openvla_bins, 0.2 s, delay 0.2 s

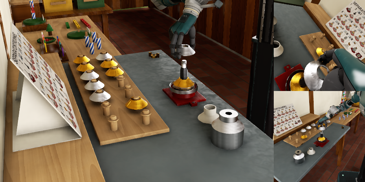R 176 -144 1334, 6 93 37, -71 30 -64, 72, tips 15 2 124, 24 90 125, 6 88 125, -10 40 64, -21 39 57. Base. Camera 615, -4 -91 -42

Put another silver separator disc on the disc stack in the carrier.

129 147 136 124 131 125 184 128 128 128 128 128 128 128 128 128 128 128 128 128 128 128 128 128 128
